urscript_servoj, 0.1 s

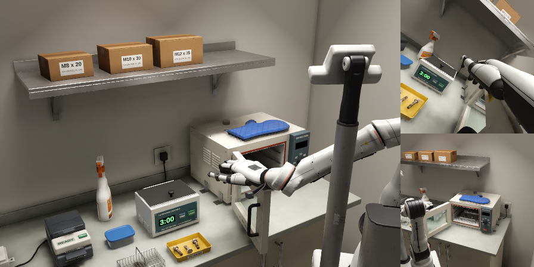R joints -98 -19 140 108 -55 -53, 172 482 208, 34 36 -87, 61 62 50, 0, tips 91 136 113, 33 114 149, 6 120 158, -19 111 150, -44 98 130. Torso joints 513. Camera -1056 289 906, 91 23 -35, 24 -97 -1
servoj([-1.7122, -0.3244, 2.4466, 1.8809, -0.9525, -0.9211])
rq_move(255)
set_thumb([0.091, 0.136, 0.113])
set_index([0.033, 0.114, 0.149])
set_middle([0.006, 0.120, 0.158])
set_ring([-0.019, 0.111, 0.150])
set_little([-0.044, 0.098, 0.130])
set_torso([0.513])

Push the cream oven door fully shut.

servoj([-1.7109, -0.3678, 2.4819, 1.9701, -1.0563, -0.8892])
set_thumb([0.092, 0.135, 0.113])
set_little([-0.045, 0.097, 0.129])
